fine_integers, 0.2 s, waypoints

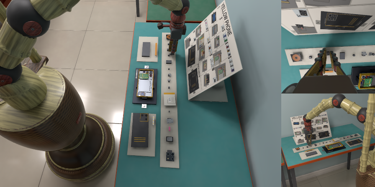R 619 461 38, 0 0 -100, 12 -99 0, 13. Base. Camera 612 -294 835, -13 49 -86, 98 19 -3
61924,46085,3814,31310,1906,17,1329,0,0,0

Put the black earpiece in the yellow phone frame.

61907,46057,3614,31309,1906,14,1330,-1,2,0
